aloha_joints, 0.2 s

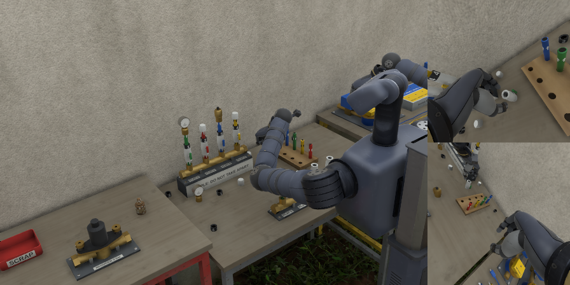R joints 93 81 -73 103 100 -72 -7, 499 -389 254, 0 1 -100, 87 49 0, 17, tips 15 25 125, 15 70 125, 7 43 74, -10 41 66, -22 39 60. L joints 65 2 -56 72 22 -90 56, 657 -24 97, 0 0 -100, -100 -10 0, 23, tips 15 -21 125, 15 -73 125, 7 -44 74, -10 -40 66, -21 -39 60. Torso joints 594. Base. Camera -756 1034 1173, 75 -42 -50, -53 -85 -8
[1.126, 0.028, -0.985, 1.251, 0.379, -1.565, 0.976, 0.24, 0.015, -0.021, 0.125, 0.015, -0.073, 0.125, 0.007, -0.044, 0.074, -0.010, -0.040, 0.066, -0.021, -0.039, 0.060, 1.631, 1.419, -1.280, 1.796, 1.743, -1.265, -0.119, 0.18, 0.015, 0.025, 0.125, 0.015, 0.070, 0.125, 0.007, 0.043, 0.074, -0.010, 0.041, 0.066, -0.022, 0.039, 0.060, 0.594, 0.000, 0.000, 0.000]

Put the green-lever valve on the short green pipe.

[1.129, 0.021, -1.008, 1.202, 0.386, -1.517, 0.980, 0.24, 0.015, -0.021, 0.125, 0.015, -0.074, 0.125, 0.007, -0.044, 0.074, -0.010, -0.040, 0.066, -0.021, -0.039, 0.059, 1.629, 1.419, -1.281, 1.797, 1.742, -1.262, -0.120, 0.18, 0.015, 0.024, 0.125, 0.015, 0.070, 0.125, 0.007, 0.043, 0.074, -0.010, 0.041, 0.065, -0.021, 0.039, 0.059, 0.595, 0.000, 0.000, 0.000]
